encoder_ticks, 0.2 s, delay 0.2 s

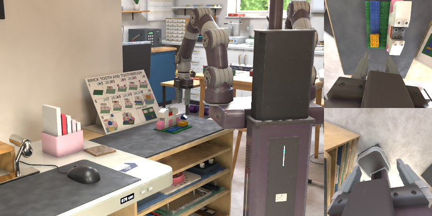R joints 10 0 32 123 0 25 9, 312 -233 856, 0 0 -100, -33 -95 0, 94. L joints 12 13 31 100 0 35 112, 410 265 859, 1 0 -100, 83 55 1, 43. Torso joints 613. Base. Camera -1666 717 1319, 96 -16 -23, -16 -99 0
2159,2043,2416,3451,2046,2332,2155,94,2187,2192,2402,3191,2045,2450,3318,43,613,0,0,2048

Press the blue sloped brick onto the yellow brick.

2159,2043,2416,3451,2047,2332,2154,94,2130,2372,2341,2994,2045,2529,3013,48,613,0,0,2048
